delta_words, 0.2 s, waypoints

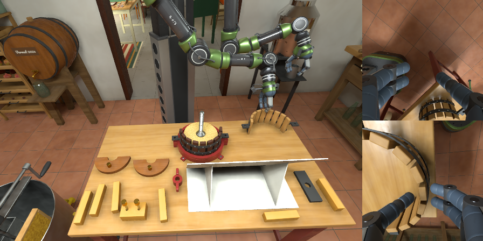R 426 622 748, 9 99 -11, -1 11 99, 24, tips 0 -21 145, 12 20 147, -12 20 147. L 626 518 937, 0 100 0, 59 0 -81, 40, tips 0 29 146, 12 -27 147, -12 -28 147. Base. Camera 730, -2 68 73, 100 3 0

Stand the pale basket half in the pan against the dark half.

R left 1 down 2 open 1t500500500i500499500m500500500 L right 0 open 1t500500500i500500500m500500500 B500500500
